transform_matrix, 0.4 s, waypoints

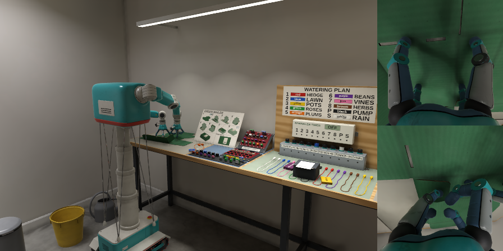R 569 -34 878, 14 15 -98, 62 76 20, 7, tips 0 -1 124, 20 0 91, 0 19 91, -20 0 91. L 500 80 862, 0 0 -100, 71 70 0, 126, tips 0 73 123, 73 0 123, 0 -73 123, -73 0 123. Base. Camera -1204 -1672 1454, 75 63 -20, 64 -77 -2
right matrix: -0.772 0.621 0.136 0.569 0.635 0.758 0.148 -0.034 -0.012 0.201 -0.980 0.878; gripper: 0.007; thumb: 0.000 -0.001 0.124; index: 0.020 0.000 0.091; middle: 0.000 0.019 0.091; ring: -0.020 0.000 0.091
left matrix: -0.702 0.712 0.000 0.500 0.712 0.702 -0.001 0.080 -0.001 0.000 -1.000 0.862; gripper: 0.126; thumb: 0.000 0.073 0.123; index: 0.073 0.000 0.123; middle: 0.000 -0.073 0.123; ring: -0.073 0.000 0.123
base: 0.000 0.000 0.000

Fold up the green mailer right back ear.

right matrix: -0.771 0.595 0.228 0.570 0.637 0.723 0.267 -0.061 -0.007 0.351 -0.936 0.904; gripper: 0.008; thumb: 0.000 -0.002 0.125; index: 0.020 0.000 0.090; middle: 0.000 0.020 0.091; ring: -0.020 0.000 0.090
left matrix: -0.703 0.711 -0.003 0.496 0.711 0.703 -0.011 0.080 -0.005 -0.010 -1.000 0.848; gripper: 0.117; thumb: 0.000 0.069 0.125; index: 0.060 0.000 0.128; middle: 0.000 -0.071 0.124; ring: -0.071 0.000 0.123
